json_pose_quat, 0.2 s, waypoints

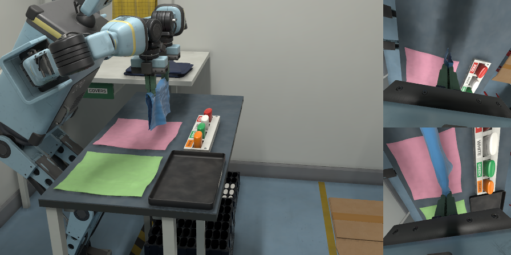R 435 -196 168, 1 0 -100, 100 1 1, 2. L 432 5 163, 0 1 -100, 100 1 0, 2. Base. Camera 844 -1606 642, -18 91 -38, 98 19 -2
{"right": {"position": [0.435, -0.196, 0.168], "rotation": [0.002, 0.704, 0.710, 0.005], "gripper": 0.002}, "left": {"position": [0.432, 0.005, 0.163], "rotation": [0.002, -0.703, -0.711, -0.002], "gripper": 0.002}, "base": [0.000, 0.000, 0.000]}

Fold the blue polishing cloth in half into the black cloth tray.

{"right": {"position": [0.441, -0.225, 0.168], "rotation": [0.004, 0.704, 0.710, 0.004], "gripper": 0.000}, "left": {"position": [0.438, -0.023, 0.163], "rotation": [0.001, -0.703, -0.711, -0.003], "gripper": 0.000}}
